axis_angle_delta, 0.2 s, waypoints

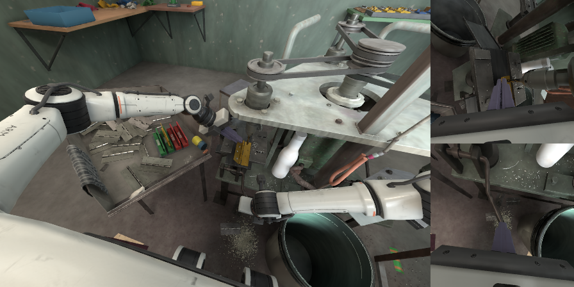R 386 -74 428, 24 -1 -97, 0 -100 1, 0. L 597 39 613, 25 -66 -71, 0 -73 68, 1. Head 15 48. Camera 146 20 1080, 65 17 -74, 26 -97 0

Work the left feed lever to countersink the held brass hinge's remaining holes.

right position: 0.4 -0.1 -0.6; rotation: 0.54 -0.83 -0.13 0.3
left position: 0.0 0.0 0.0; rotation: -0.10 -0.79 0.60 0.3; gripper: 0.0
head: -0.5 -0.7
